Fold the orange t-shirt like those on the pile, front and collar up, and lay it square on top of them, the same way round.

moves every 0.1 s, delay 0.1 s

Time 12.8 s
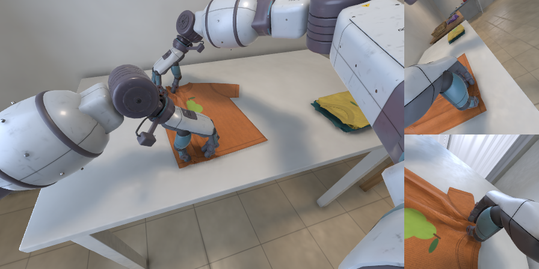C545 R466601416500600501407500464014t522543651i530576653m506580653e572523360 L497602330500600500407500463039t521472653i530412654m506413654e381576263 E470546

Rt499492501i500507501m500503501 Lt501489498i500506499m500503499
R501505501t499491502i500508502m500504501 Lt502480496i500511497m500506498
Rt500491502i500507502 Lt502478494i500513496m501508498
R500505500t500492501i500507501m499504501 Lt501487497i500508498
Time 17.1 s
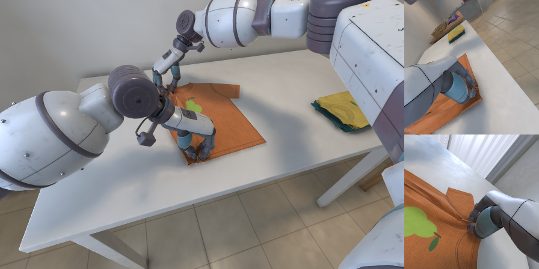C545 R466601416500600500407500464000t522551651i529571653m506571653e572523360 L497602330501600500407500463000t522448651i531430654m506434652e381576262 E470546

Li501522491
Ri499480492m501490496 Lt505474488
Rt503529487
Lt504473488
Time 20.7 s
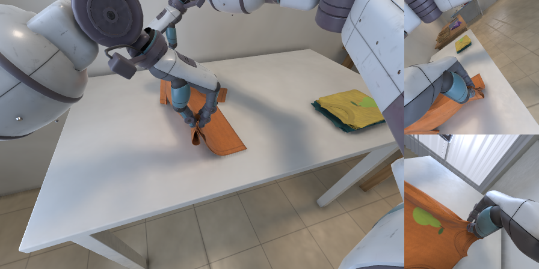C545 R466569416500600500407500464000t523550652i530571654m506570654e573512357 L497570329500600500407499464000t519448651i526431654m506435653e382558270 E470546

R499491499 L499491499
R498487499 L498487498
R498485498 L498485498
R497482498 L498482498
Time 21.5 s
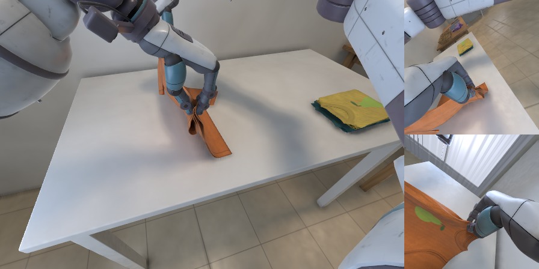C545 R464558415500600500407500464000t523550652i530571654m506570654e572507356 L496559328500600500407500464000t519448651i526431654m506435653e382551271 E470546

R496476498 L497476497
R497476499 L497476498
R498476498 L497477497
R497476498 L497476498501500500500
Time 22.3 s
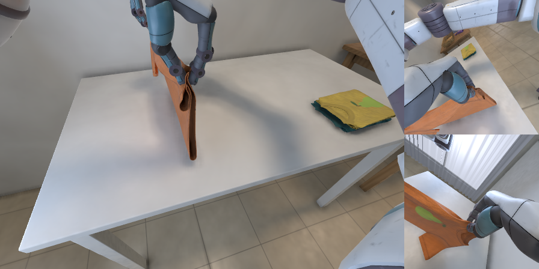C545 R462538413500600499407500464000t523550652i530571654m506570654e567499355 L493539326500600501407500464000t519448651i526431654m506435653e382539273 E470546

R497476499e492498500 L497476498
R496477498 L496476498
R496476498 L497477498
R497476498 L497478497
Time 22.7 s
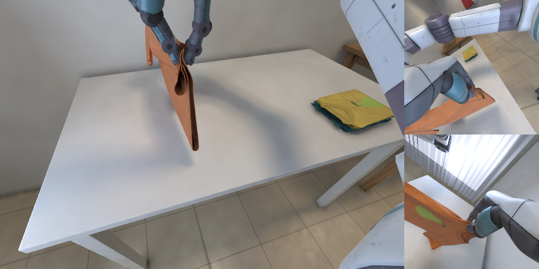C545 R460528412500600499407500464000t523550652i530571654m506570654e564497354 L492529325500600500407500464000t519448651i526431654m506435653e382532273 E470546

R497478499 L497478497
R497481499 L497480498
R497483499 L498483498
R497486498e493507503 L499487499
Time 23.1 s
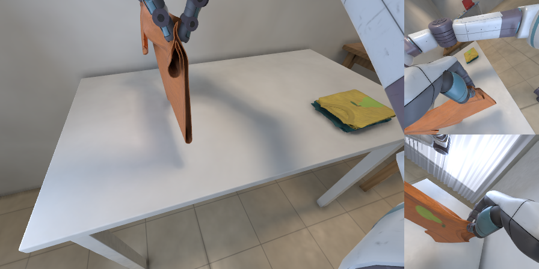C545 R459519411500600499407500464000t523550652i530571654m506570654e560493353 L491520324500600501407500464000t519448651i526431654m506435653e383527273 E470546

R499489499e492519508 L499489499
R501494502e497515504 L499493500
R502496503500501500500e499500500 L500496500
hold
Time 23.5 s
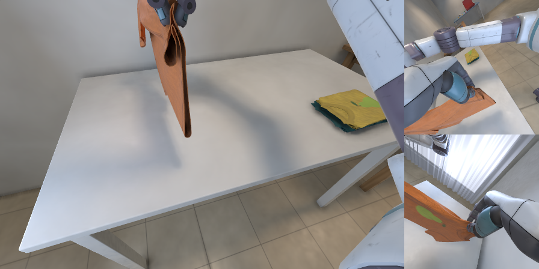C545 R459513411500600499407499464000t523550652i530571654m506570654e558497354 L490514324500600501407500464000t519448651i526431654m506435653e383524273 E470546

hold
hold
hold
hold
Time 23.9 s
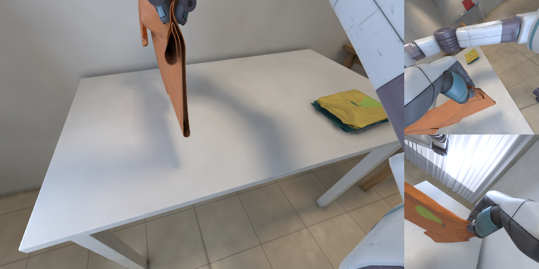C545 R459512411500600499407500464000t523550652i530571654m506570654e558496354 L490514324500600501407500464000t519448651i526431654m506435653e384523274 E470546

hold
hold
hold
hold
hold
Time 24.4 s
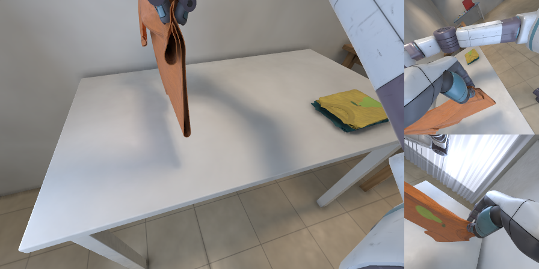C545 R459513411500600499407500464000t523550652i530571654m506570654e558496354 L490514324500600500407500464000t519448651i526431654m506435653e384523273 E470546

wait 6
R499501499
Re501505501 L501501500
R500502499500499500500 L502502501
R501503501 L503503501
R503505502 L503504501
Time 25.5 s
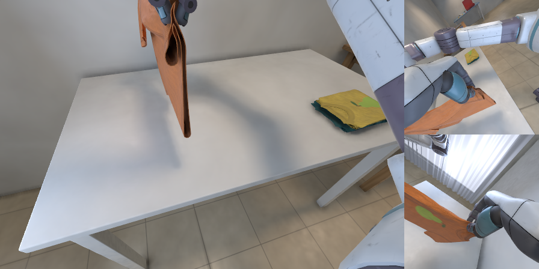C545 R459513411500600499407500464000t523550652i530571654m506570654e558497354 L490514324500600500407500464000t519448651i526431654m506435653e384524274 E470546

R504506502 L504505501
R504507501 L506507502500499500500
R505508502501500500500 L507508503
R506510503 L507509503
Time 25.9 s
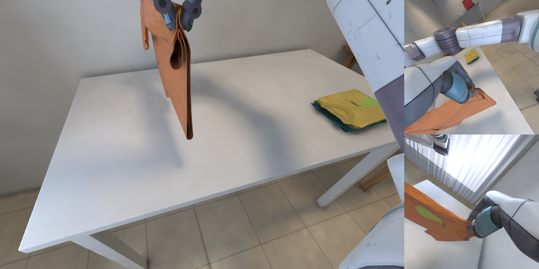C545 R460516412500600499407500464000t523550652i530571654m506570654e559498355 L492516324500600500407500464000t519448651i526431654m506435653e384525274 E470546

R507511503 L508510503
R507513503 L510511504
R509514504 L511511504e504503504
R510514504 L512512504500500499500e504504504
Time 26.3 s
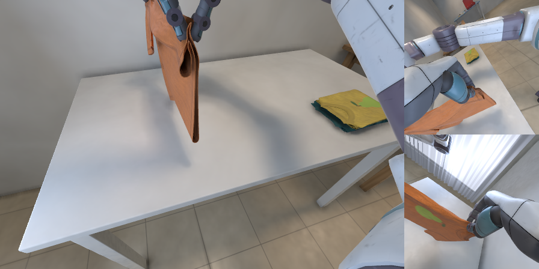C545 R462519413500600500407500464000t523550652i530571654m506570654e563501355 L495520326500600500407500463000t519448651i526431654m506435653e386527276 E470546

R511514504500499501500 L512514505
R512515504 L514516505500500500500
R514517506499500502500 L515516506500500501500
R515518506499500502500 L516516506499500501500
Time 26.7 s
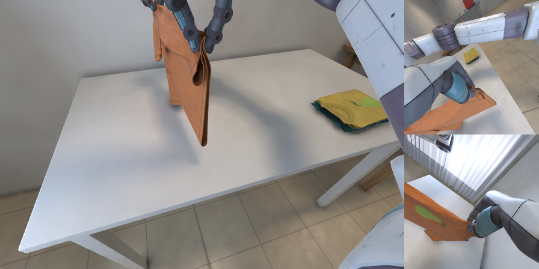C545 R467526414499600500407499463000t523550652i530571654m506570654e568504356 L501526328500600500407500463000t519448651i526431654m506435653e388529278 E470546

R516518507499500502500 L516517506499500501500
R516517506499500502500 L516517506500500501500
R516517506499500503500 L516517506500500501500
R516516506499500503500 L517517506500500501500
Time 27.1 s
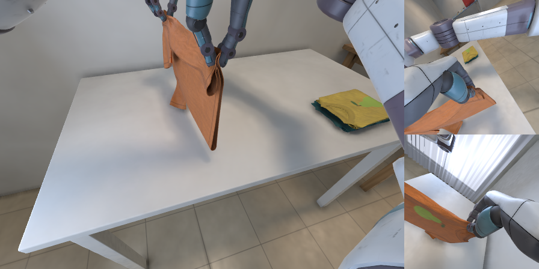C545 R473533417496600499407496463000t523550652i530571654m506570654e575509356 L507533330498600499407498463000t519448651i526431654m506435653e393531282 E470546

R517516507499500502500 L517517506500500501500
R517517507499500502500 L516517506500500501500
R516517507499500502500 L516517506500500501500e510503507
R517516507499500502500 L516517506500500501500e511501507
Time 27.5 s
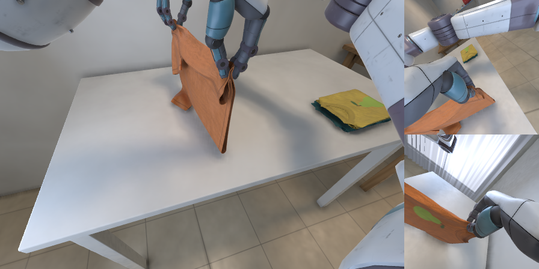C545 R480541420493600497407492463000t523550652i530571654m506570654e581513356 L514541333497600498407496463000t519448651i526431654m506435653e398533286 E470546

R517516506499500502500 L517517506500500502500
R518517506499500502500 L517517506
R517517507499500503500 L517517506499500501500
R516516507499500503500 L516517506
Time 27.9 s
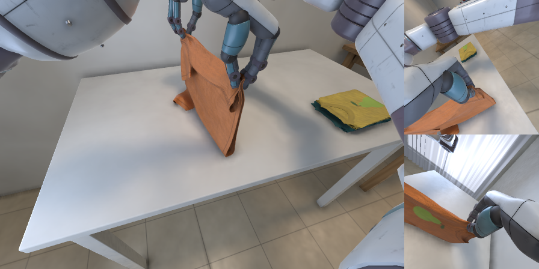C545 R487548422490599496408489463000t523550652i530571654m506570654e586518356 L521548336494600498407494463000t519448651i526431654m506435653e403535289 E470546

R516517507499500502500 L516517506500500501500
R516516507499500502500e509515499 L517517506500500501500
R517516506499500502500e509514499 L517516506500500502500e515503508
R517518507499500503500 L516517506e515502507
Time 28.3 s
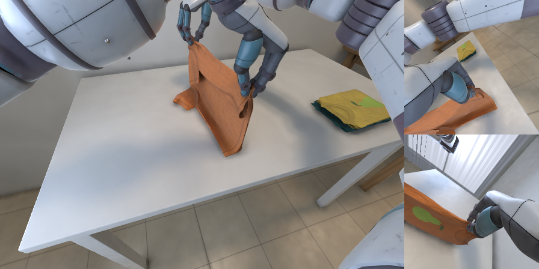C545 R493554425487599495408486463000t523550652i530571654m506570654e590523356 L527554338493600497407492464000t519448651i525431654m506435653e409537293 E470546

R516515507499500503500 L517516506500500501500e514501506
R516519506499500502500 L516519506499500501500e512504506
R516518507499500503500 L516518506500500501500e513494506
R516518507499500503500 L516517506500500502500e509484504
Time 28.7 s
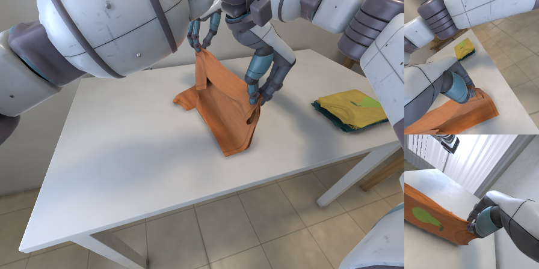C545 R500561428483598493409481464000t523550652i530571654m506570654e594528355 L534562341491599496407490464000t519448651i525431654m506435653e414538296 E470546

R516517506499500503500 L517517506e510479504
R516517505499500502500 L517517506500500501500e511478504
R516517507499500503500 L516518506500500501500e512481504
R516518507499500503500 L516517506499500501500e514490505
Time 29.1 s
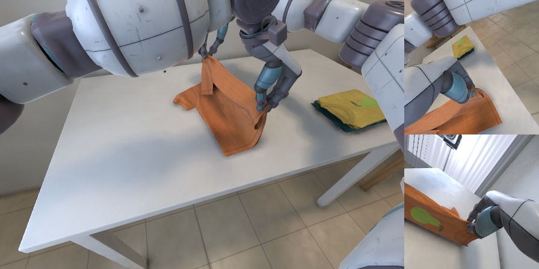C545 R507569430478597492410477464000t523550652i530571654m506570654e597532354 L541570344488599495408487464000t519448651i525431654m506435653e419531298 E470546

R516518507499500503500 L516517506499500501500
R516517506499500502500 L516517506500499501500
R516517506499500502500 L516518506500500502500
R516517507499500503500 L516517506
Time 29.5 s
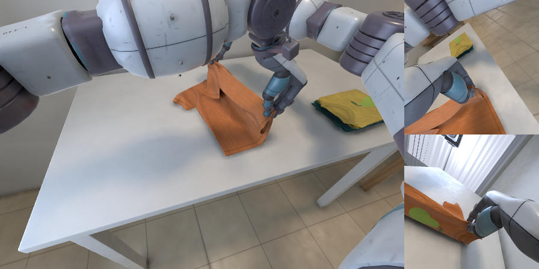C545 R514576433474596490411472464000t523550652i530571654m506570654e599536354 L548577346486599494408485464000t519448651i525431654m506435653e426529300 E470546

R517517507499500503500 L517517506500500501500
R517517507499500503500 L517517507500500501500
R517516507499500502500 L517516506500500502500
R516516507499500502500t503530486 L517515506e520503505
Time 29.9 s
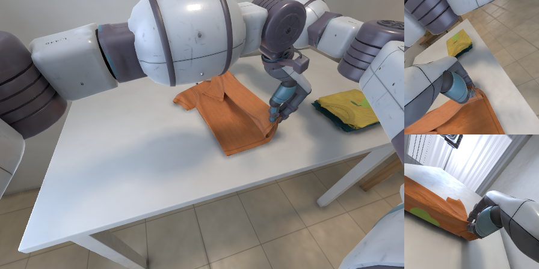C545 R521583436470595489412468465000t523550652i530571654m506570654e599540353 L555584349484598494408483464000t519448651i525431654m506435653e434532303 E470546

R516515506499500502500 L517515506500500501500e518503504
R515515506 L516514505e518504504
R514513506499500501500 L515513505499500501500
R513511506499500501500 L514511505
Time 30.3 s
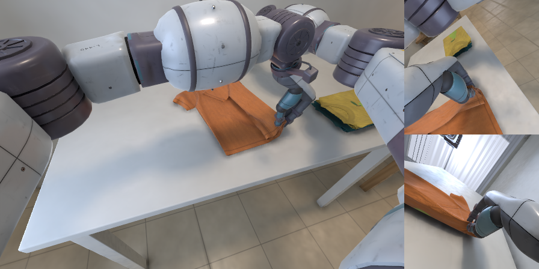C545 R527590438467594487413465465000t523550652i530571654m506570654e598543354 L561591352482598493409481464000t519448651i525431654m506435653e442534305 E470546

R513511505500500501500 L512511505
R512509505500500501500 L512509504
R511507504 L511507504
R509505504 L511506504
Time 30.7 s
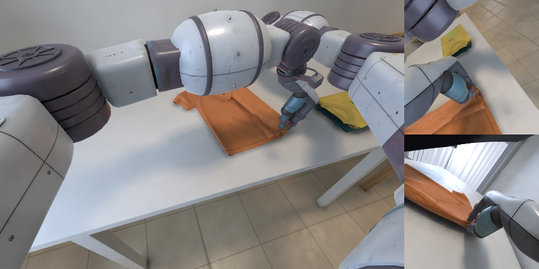C545 R533594441465593487414463466000t523550652i530571654m506570654e596546354 L567595354481598492409480464000t519448651i525431654m506435653e448537306 E470546

R509504504 L509505503
R507504504 L508503503
R507504503 L507502503
R506503502 L506502502500500501500
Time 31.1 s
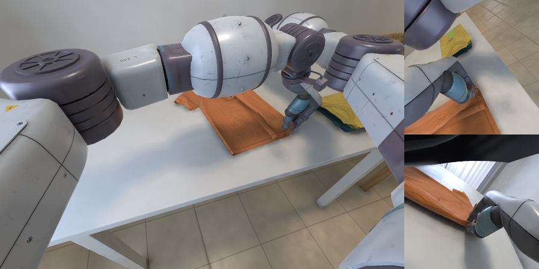C545 R536596442465593487414463466000t523550652i530571654m506570654e593547355 L571597356481598492409480464000t519448651i525431654m506435653e453538307 E470546

R505501502 L504502501
R503500501 L503501501
R501500501
L501500500
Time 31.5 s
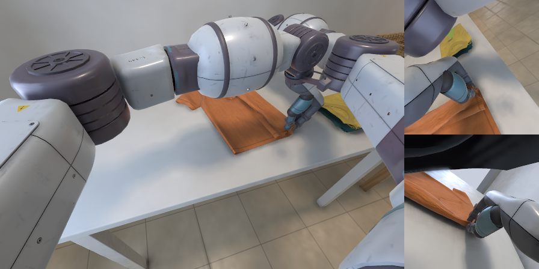C545 R538597443465593487414463466000t523550652i530571654m506570654e592547355 L573598356480598492409479464000t519448651i525431654m506435653e456539307 E470546

hold
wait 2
Rt502526488i499481492m501492495 Lt506476489i503520491m501505497
Rt500508496i499495497m500502498 Lt504493497i503506497m500495500
Rt499487501i499510500m500513500 Lt502514502i503489500m500484502
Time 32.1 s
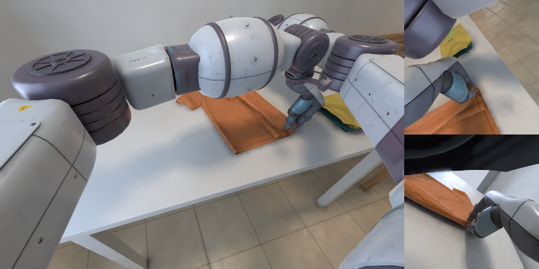C545 R539597443465593487414463466000t523550652i531571654m506570654e592547356 L573598356481598492409479464000t519448651i526431654m506435653e456539307 E470546

Rt498479501i499515500m500515501 Lt501522502i503484500m500480502
Rt498477502i500516501m500513501 Lt501524502i502483501m500484501
Rt499488501i500508501m500506501 Lt500512501i501491501m500493500
Rt500497500i500502500 Li500498500
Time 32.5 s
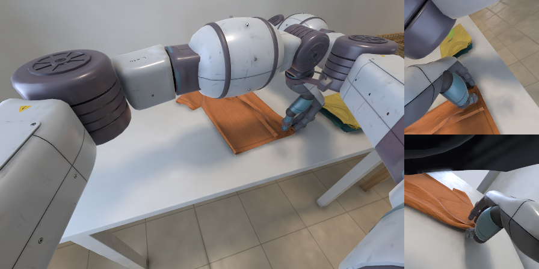C545 R539597443465593487414463466032t521532653i530585654m506585654e592547356 L573598356481598492409479464032t521467653i530416654m506415654e456539307 E470546

Ri500499500 Lt500499500
Lt500499500
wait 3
R501498500
R502496501500500499500
R503494501501500498500
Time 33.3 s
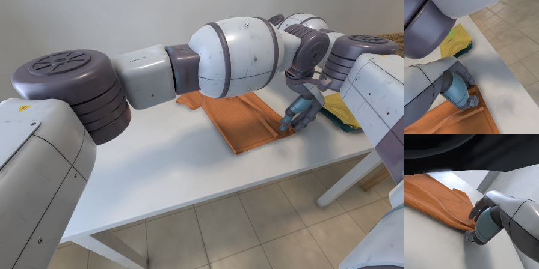C545 R539597443465593487414463466037t521529653i530586655m506587655e592547356 L573598356481598492409479464037t521471653i530414654m506413654e456539307 E470546

R503492501501500497500
R503489501501500496500
R501486500502500495500 L500499500
R500485500502500494500 L500497500501500499500
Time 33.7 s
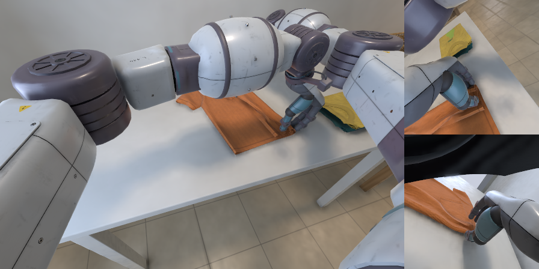C545 R540594444468594487413466465037t521529653i530586655m506587655e592544356 L573598356481598492409479464037t521471653i530414654m506413654e456539307 E470546

R499482499503501494500 L500494500
R495480499503501493500 L500492499501500498500e496494500
R490478497503500492500 L499489500501500498500
R484478495503500492500 L499486500501500497500
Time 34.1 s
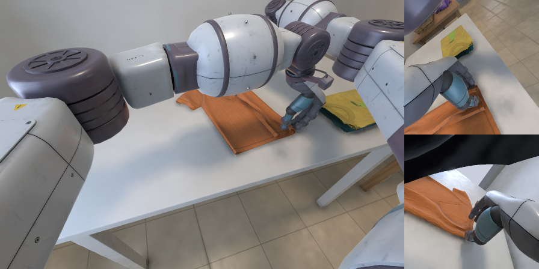C545 R540587443478597492409476465037t521529653i530586655m506587655e596538354 L573596356482598493409481464037t521471653i530414654m506413654e455537307 E470546

R480481492503500492500 L497484499501500497500
R478486490503500492500 L495484498501500496500
R477492488502500494500 L488483495502500496500
R477497486501500497500 L480483493502500495500e469485495
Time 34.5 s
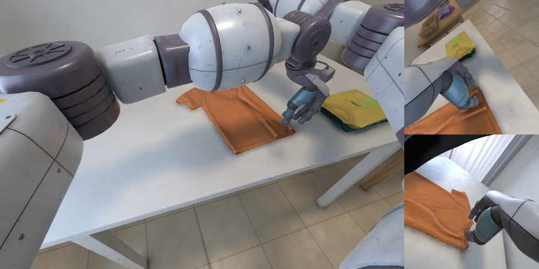C545 R533579441490599496407489464037t521529653i530586655m506587655e598532354 L572590356486599495408485464037t521471653i530414654m506413654e451536306 E470546

R476500484501500499500 L473485490501500495500e461477492
R475501482501500499500 L471488489501500496500e461485491
R474502479 L471494489501500497500e464498491
R472502477500500499500 L473499491500500498500e468503491
